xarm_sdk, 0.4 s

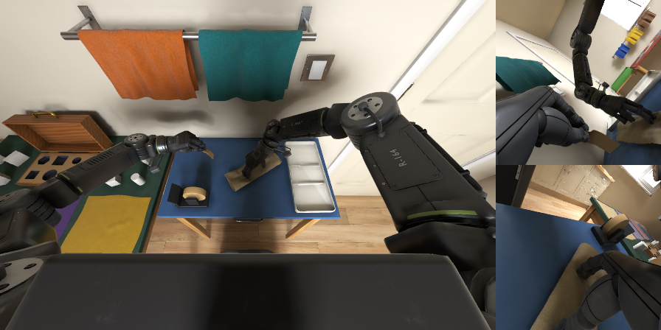R 473 -29 825, -1 0 -100, -54 84 0, 76, tips 13 -5 105, 20 84 105, 5 84 105, -8 34 56, -18 33 50. L 492 167 952, 26 -68 -68, 1 71 -70, 0, tips 10 -33 105, 16 -41 105, 5 -40 106, -9 -36 47, -18 -35 43. Base. Head 0 58. Camera 123 2 1437, 53 0 -85, 0 -100 0
right.set_servo_cartesian([472.7, -29.5, 825.0, 179.8, -0.3, -147.0])
right.set_gripper_position(803)
right.move_thumb(13.0, -5.1, 104.6)
right.move_index(20.0, 83.6, 105.2)
right.move_middle(5.2, 83.6, 105.1)
right.move_ring(-8.4, 34.0, 55.7)
right.move_little(-17.6, 33.3, 49.9)
left.set_servo_cartesian([492.3, 167.3, 952.5, -134.2, 10.9, -169.6])
left.set_gripper_position(0)
left.move_thumb(10.4, -32.9, 105.5)
left.move_index(16.0, -41.0, 105.0)
left.move_middle(4.9, -40.1, 106.3)
left.move_ring(-8.5, -35.7, 47.0)
left.move_little(-18.3, -35.2, 42.9)
base.move(0.0, 0.0, 0.0)
head.move(0.1, 58.0)

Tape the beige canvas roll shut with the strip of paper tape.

right.set_servo_cartesian([474.5, -42.2, 823.9, 179.9, -0.2, -131.8])
right.set_gripper_position(804)
right.move_thumb(12.0, -5.1, 104.4)
right.move_index(19.9, 83.8, 105.4)
right.move_middle(5.5, 83.1, 105.3)
right.move_ring(-8.4, 34.4, 55.0)
right.move_little(-18.2, 33.3, 49.2)
left.set_servo_cartesian([492.4, 167.1, 952.2, -134.2, 10.9, -169.6])
left.move_thumb(15.0, -58.0, 94.8)
left.move_index(16.6, -29.4, 100.2)
left.move_middle(3.7, -28.3, 99.1)
left.move_ring(-9.0, -35.1, 47.4)
left.move_little(-18.0, -35.3, 43.0)
base.move(-0.2, 0.0, 0.0)
